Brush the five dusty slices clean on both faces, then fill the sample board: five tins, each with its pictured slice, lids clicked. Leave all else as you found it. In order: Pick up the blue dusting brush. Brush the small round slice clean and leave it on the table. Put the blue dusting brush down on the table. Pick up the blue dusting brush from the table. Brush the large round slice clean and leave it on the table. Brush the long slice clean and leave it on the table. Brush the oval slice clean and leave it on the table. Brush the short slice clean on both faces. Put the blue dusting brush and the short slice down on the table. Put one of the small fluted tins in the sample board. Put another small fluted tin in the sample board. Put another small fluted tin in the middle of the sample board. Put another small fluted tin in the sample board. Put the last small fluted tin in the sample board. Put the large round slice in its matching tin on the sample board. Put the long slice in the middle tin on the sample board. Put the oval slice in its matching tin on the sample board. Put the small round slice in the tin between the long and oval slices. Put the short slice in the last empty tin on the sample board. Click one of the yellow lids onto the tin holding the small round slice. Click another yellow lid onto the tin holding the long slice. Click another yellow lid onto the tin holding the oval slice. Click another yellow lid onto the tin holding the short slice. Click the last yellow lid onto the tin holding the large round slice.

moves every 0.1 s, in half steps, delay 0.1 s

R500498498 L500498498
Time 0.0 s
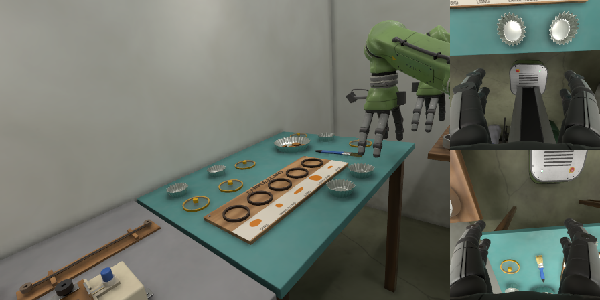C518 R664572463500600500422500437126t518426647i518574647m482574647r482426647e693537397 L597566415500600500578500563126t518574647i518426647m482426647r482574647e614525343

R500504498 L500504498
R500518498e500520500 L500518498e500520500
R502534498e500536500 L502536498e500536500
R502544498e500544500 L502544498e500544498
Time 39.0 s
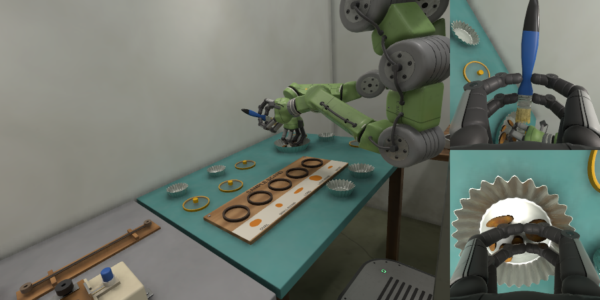C518 R570604549495599509587500549000t518492631i518505630m482507630r482495629e636537497 L530555502433528569515414549011t518515630i518488630m482482630r482519630e599558389

hold
R502494498m500498499r500501500
R502468498t500497500i500503500m500503500r500496501
R500440500500502500500t500490501i500512501m500513501r500487501
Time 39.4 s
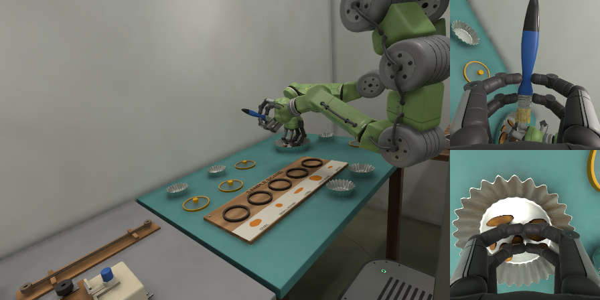C518 R571603548495599509587500549000t518492630i518505630m482507630r482494630e636537497 L530555502433528569515414549011t518515630i518488630m482482630r482519630e599558389

R498440500504510502500t500485500i500518500m500518500r500481500
R498460500506520502500t500488500
R498484498508528502500i500510500r500491500
R496498500510534502500m500503500r500497500
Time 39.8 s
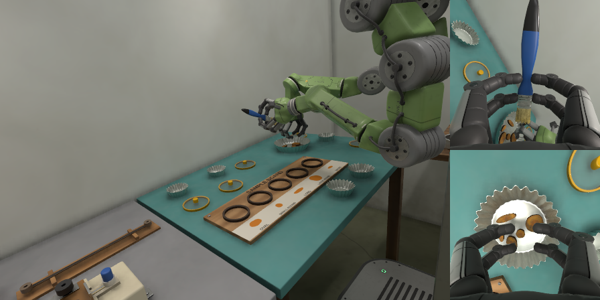C518 R570593549495599512592500540028t518477631i518521630m482523630r482477630e636534496 L530555502433528569515414549011t518515630i518488630m482482630r482519630e599558389

R496506500512536502500
R496506500512534504500m500499500r500501500
R496506500512534504500t500501500
R496504500510530502500i500499500
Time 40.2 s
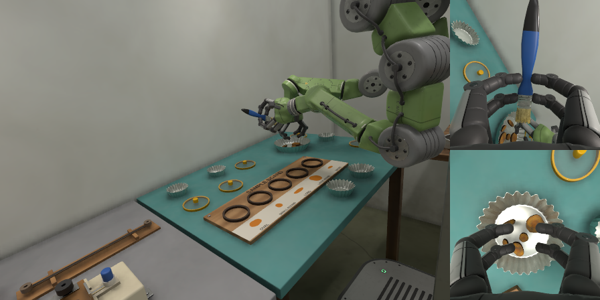C518 R569594549497598521599500516031t518476631i518524630m482524630r482476630e636536495 L530555502433528569515414549011t518515630i518488630m482482630r482519630e599558389

R498502500506520502500
R500500500504510500500m500499500r500501500
hold
R502500498500500500500 Lt500496498i500510493m500507497
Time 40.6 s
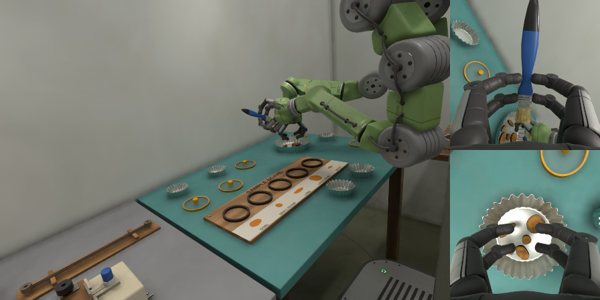C518 R568594549499597526600500503030t518477631i518523630m482523630r482476630e635537494 L530555502433528569515414549011t518515630i518488630m482482630r482519630e599558389

hold
hold
R502526498
R504552496
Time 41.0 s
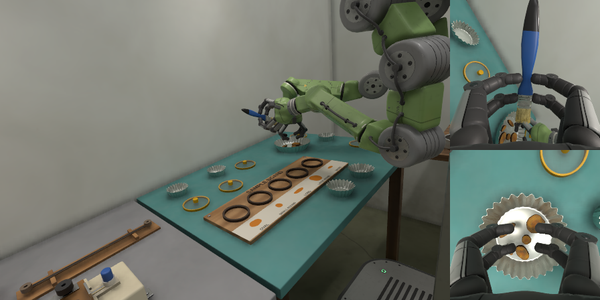C518 R568595549499597526600500503030t518477631i518523630m482523630r482477630e635538494 L530555502433528569515414549011t518515630i518488630m482482630r482518630e599558389

R504552496
R502532498
R502514498
R502504498
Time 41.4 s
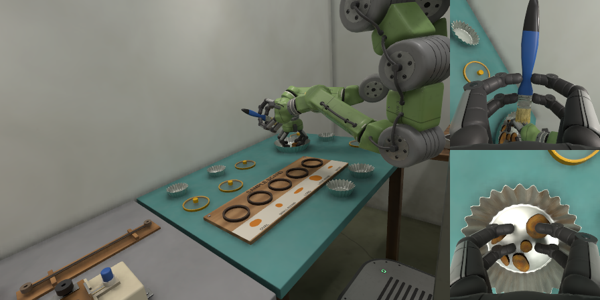C518 R569604549499597526600500503030t518477631i518523630m482523630r482477630e636541493 L530555502433528569515414549011t518515630i518488630m482482630r482518630e599558389

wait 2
R502502500t500502500i500498500m500498500r500502500
Rt500508500i500492500m500492500r500508500
R502500500t500503500i500497500m500497500r500503500
Rt500501499i500497499m500497499r500503499
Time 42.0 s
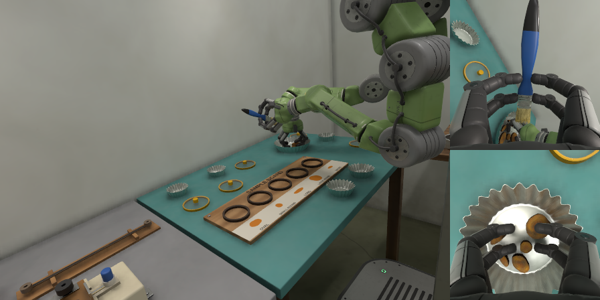C518 R569604549499597526600500503025t518480631i518521630m482521630r482479630e636541493 L530555502433528569515414549011t518515630i518488630m482482630r482518630e599558389

Rt500503498i500494497m500494497r500506497
Rt500506497i500490496m500491496r500509496
R500496498
Rt500504499i500494498m500491497r500509497
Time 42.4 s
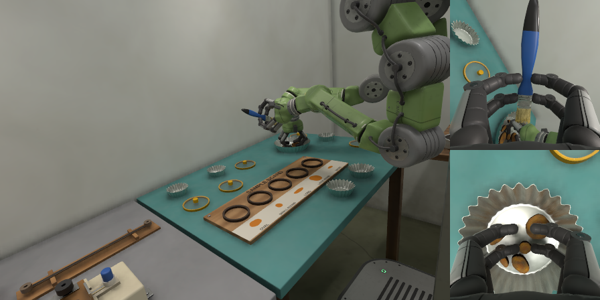C518 R569605549499597526600500503013t518484629i518514628m482516629r482484629e636541493 L530555502433528569515414549011t518515630i518488630m482482630r482518630e599558389

hold
R502498500
R502488500
R502472500
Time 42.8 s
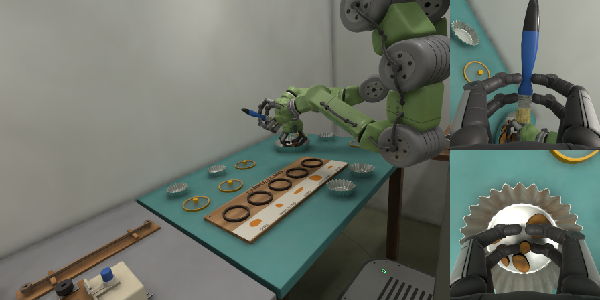C518 R569604549499597526600500503004t518488628i518508626m482516629r482484629e636541493 L530555502433528569515414549011t518515630i518488630m482482630r482518630e599558389

R502448496
R504426490498506500500
R508422474490530504500
R513430458482554506500
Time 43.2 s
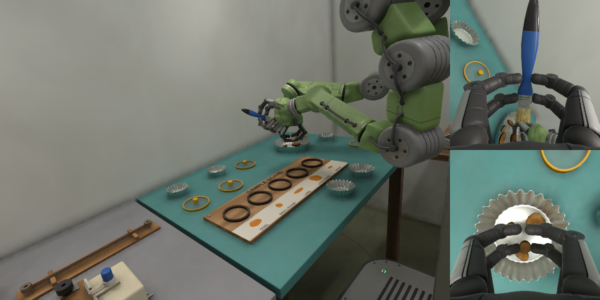C518 R569594548499597525600500502003t518488628i518508626m482516629r482484629e636538493 L530555502433528569515414549011t518515630i518488630m482482630r482518630e599558389

R515438448478568508500
R517440444476570508500 L506500502
R519440444474572508500 L534500522504502502500
R519444448476566508500 L561502543508504504500
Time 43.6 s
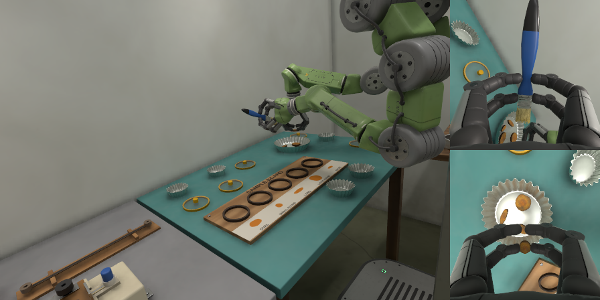C518 R572581538501599512591503460003t518488628i518508626m482516629r482484629e636533493 L530555502434528569515414549011t518515630i518488630m482482630r482518630e599558389

R512466466484544504500 L577502555508506504500
R506488484 L581502557508506504500
L579502557508506504500
R500500500498500500500 L573502553508506504500
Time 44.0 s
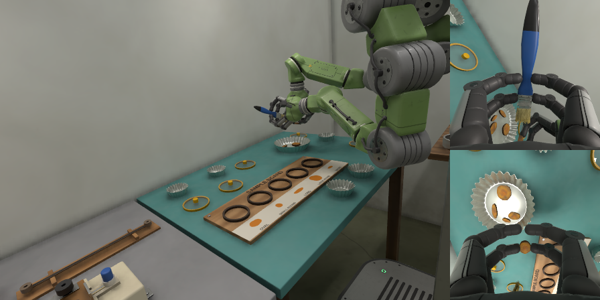C518 R574573531499600500574501433003t518488628i518508626m482516629r482484629e638531492 L544555512435522573519412544011t518515630i518488630m482482630r482518630e592560392

R502498500e502490500 L548500533506504504500e492508522
Re502490498 L520500510e498510510
R502498496 L504498500500502500500e500508502
Le500504500
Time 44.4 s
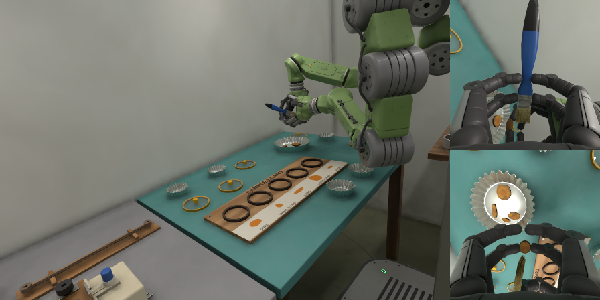C518 R574573531499600499574500433003t518488628i518508626m482516629r482484629e638529492 L554556520436517575523411540011t518515630i518488630m482482630r482518630e589562398

L500498498
hold
hold
hold
hold
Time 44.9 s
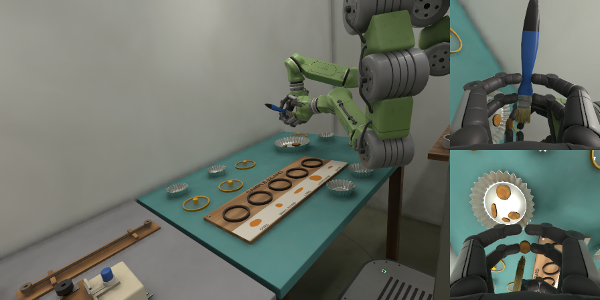C518 R574574531500600499574500433003t518488628i518508626m482516629r482484629e638530492 L554556520437518575523411540011t518515630i518488630m482482630r482518630e589563398

hold
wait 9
L502506498512506508500
L504516498520510514500
L514522502516510510500
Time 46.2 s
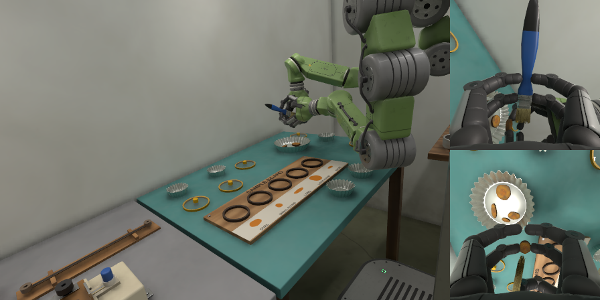C518 R574574531500600499574500433003t518488628i518508626m482516629r482484629e638530492 L554557520438512578527410535011t518515630i518488630m482482630r482518630e589563397

L518516508
L506506502
L492498492
L498498496m500506498r500490495
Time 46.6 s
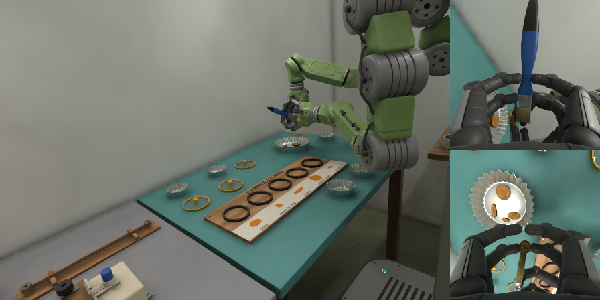C518 R574574531500600499574500433003t518488628i518508626m482516630r482484629e638530492 L556559521440506580530409529011t518515630i518488630m482482630r482519630e589563394

L510502504
L504500500
L492496492
L498498496
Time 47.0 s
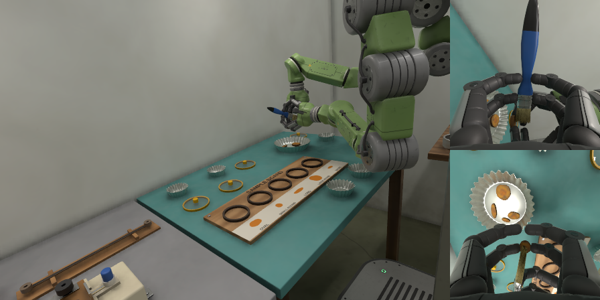C518 R574574531500600499574500433003t518488628i518508626m482516630r482484630e638530492 L556559521440506580530409530011t518515630i518488630m482482630r482518630e589563394

L510502506
L504500502
L492496492
L498498496
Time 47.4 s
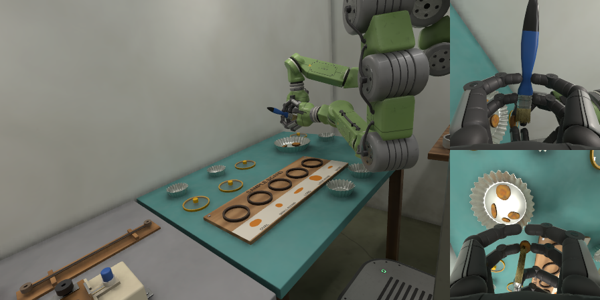C518 R574574531500600499574500433003t518488628i518508626m482516630r482484630e638530492 L556559521440506580530409530011t518515630i518488630m482482630r482518630e589563394

L512502504
L506500500
L492496492
L498498496
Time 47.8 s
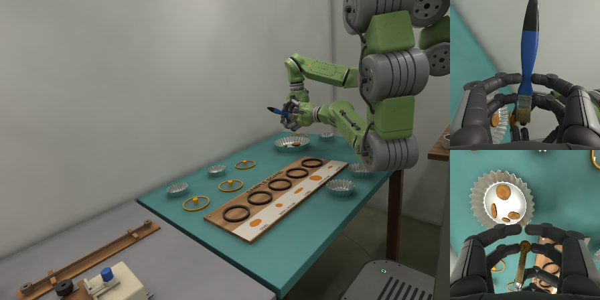C518 R574574531500600499574500433003t518488628i518508626m482516630r482484630e638530492 L556559520440506580530409530011t518515630i518488630m482482630r482518630e589563394

L510502506
L504500502
L492496492
L498498496
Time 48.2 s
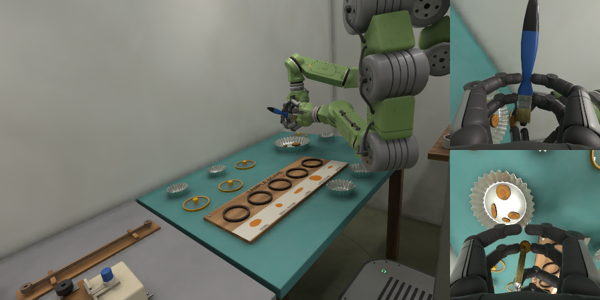C518 R574574531500600499574500433003t518488628i518508626m482516630r482484630e638530492 L556559521440506580530409530011t518515630i518488630m482482630r482518630e589563394

L512502504
L504500500
L492496492
L498498496
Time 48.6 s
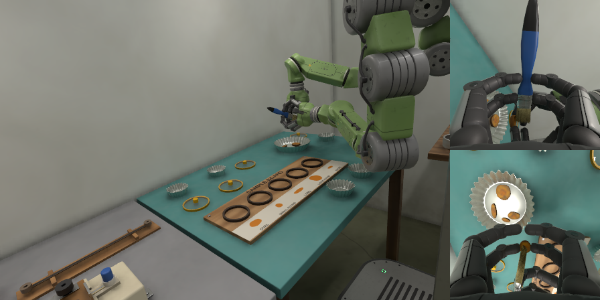C518 R574574531500600499574500433003t518488628i518508626m482516630r482484630e638530492 L556559520440506580530409530011t518515630i518488630m482482630r482518630e589563394

L512502506
L504500502
L492496492
L498498496
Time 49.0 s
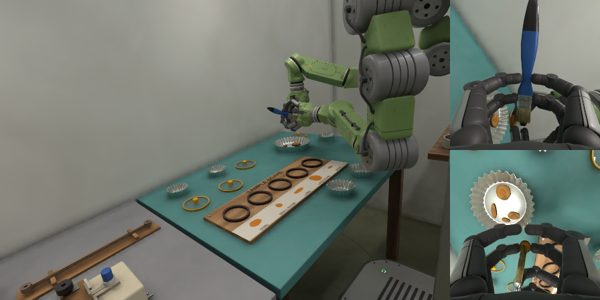C518 R574574531500600499574500433003t518488628i518508626m482516630r482484630e638530492 L556559521440506580530409530011t518515630i518488630m482482630r482518630e589563394

L512502504
L504500500
L492496492
L498498498
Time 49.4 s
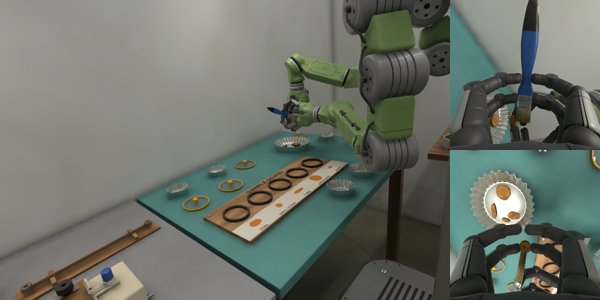C518 R574574531500600499574500433003t518488628i518508626m482516630r482484630e638530492 L556559520440506580530409530011t518515630i518488630m482482630r482518630e589563394

L510502506
L504500500
L490492492498498500500
L488480492490492494500
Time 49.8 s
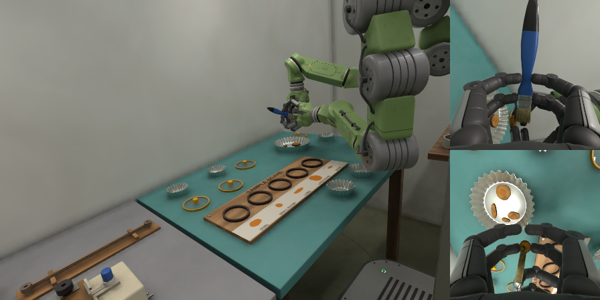C518 R574574531500600499574500433003t518488628i518508626m482516630r482484630e638530492 L556559521440507580530409530011t518515630i518488630m482482630r482518630e589563394

L496474500482488488500
L502482504484492490500
hold
hold
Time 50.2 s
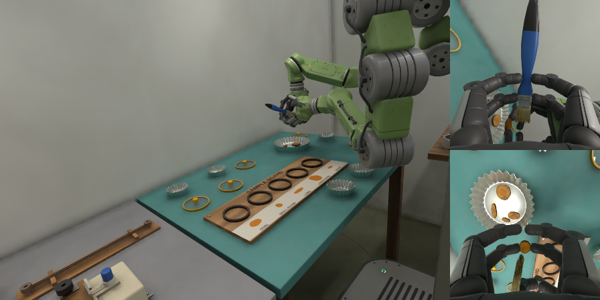C518 R574574531500600499574500433003t518488628i518508626m482516630r482484630e638530492 L554556520437518575523411540011t518515630i518488630m482481630r482518630e589563398

hold
hold
L502498498
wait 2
L484520484518504498500
L470544470536508494500
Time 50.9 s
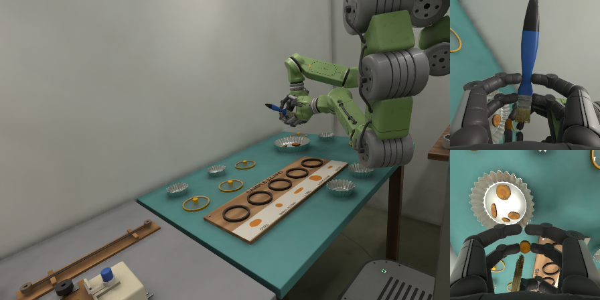C518 R574574531500600499574500433003t518488628i518508626m482516630r482484630e638530492 L554556520437517576523411539011t518515630i518488630m482482630r482518630e589563398

L472574466540506478500
L484586474536502462500
L504574492528498466500
L520550510518498476500
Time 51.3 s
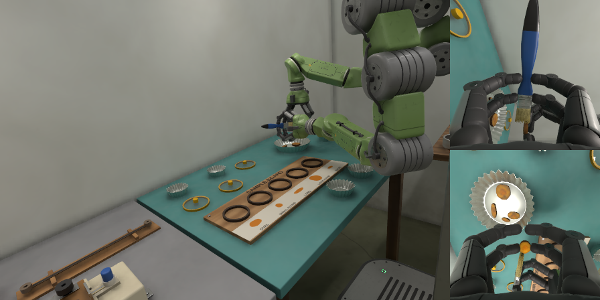C518 R574573530500600499574500433003t518488628i518508626m482516630r482484630e638530492 L549571515441507580507401513011t518515630i518488630m482481630r482518630e592562388

L528524518
L524504516502500496500
L508492502
L494490492
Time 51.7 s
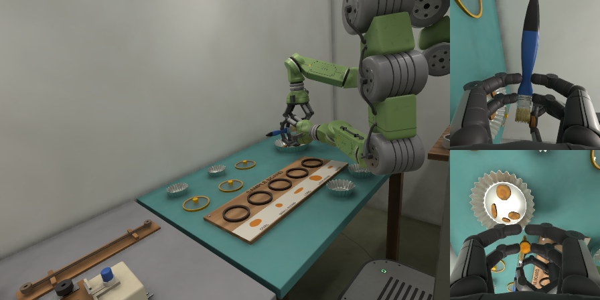C518 R574574531500600499574500433003t518488628i518508626m482516630r482484630e638530492 L554575518440506580499400507011t518515630i518488630m482481630r482518630e590564391

L498496496i500510494m500508497r500491496
L510500504
L504500502
L492496494
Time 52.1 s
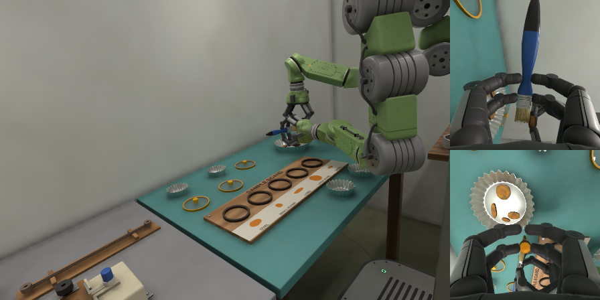C518 R574573531500600499574500433003t518488628i518508626m482516630r482484630e638530492 L554575518441506580499400507011t518515630i518488630m482481630r482518629e590564391

L498498496
L510500504
L506498502
L494494494
